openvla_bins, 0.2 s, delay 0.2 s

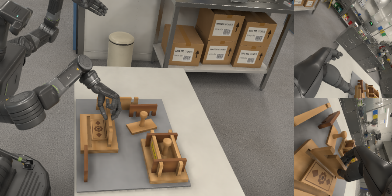R -147 73 1292, 1 100 8, 98 -3 18, 9, tips 15 34 124, 23 57 126, 6 59 125, -10 42 58, -22 41 52. L -250 -442 1631, 54 68 -49, -71 5 -71, 96, tips 15 12 123, 21 -106 124, 4 -106 125, -13 -107 122, -28 -104 102. Base. Camera 1808, 14 -80 -58

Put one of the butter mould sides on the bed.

126 129 129 127 128 128 0 128 128 128 128 128 128 128 128 128 128 128 128 128 128 128 128 128 128 128 128 128 255 128 128 128 128 128 128 128 128 128 128 128 128 128 128 128 128 128 128
